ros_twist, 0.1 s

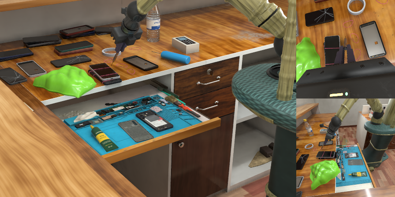R 671 282 214, 57 -1 -82, -1 -100 1, 10. Camera -934 1242 869, 75 -51 -42, -56 -83 1

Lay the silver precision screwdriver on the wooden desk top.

twist: {linear: {x: -0.021, y: 0.001, z: -0.041}, angular: {x: 0.00, y: 0.00, z: 0.00}}
gripper: {position: 0.009}
